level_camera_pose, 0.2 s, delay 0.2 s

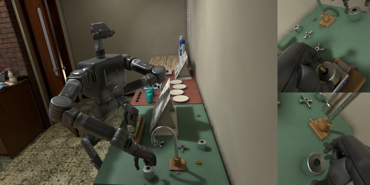R -36 675 741, 1 100 0, 98 -1 20, 46, tips 15 5 124, 15 88 125, 6 44 74, -10 40 66, -21 39 59. L -118 625 1055, -10 98 -16, -84 0 54, 27, tips 15 -18 124, 15 -75 125, 7 -45 63, -10 -42 56, -22 -42 51. Base. Camera 747, -4 36 93, 99 11 0
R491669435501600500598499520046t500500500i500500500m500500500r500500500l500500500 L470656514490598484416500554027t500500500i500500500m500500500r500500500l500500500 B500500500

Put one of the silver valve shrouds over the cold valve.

R491669435501600500598499520047r500500499 L470656514489598484416500554012t500482496i502518496r500499500
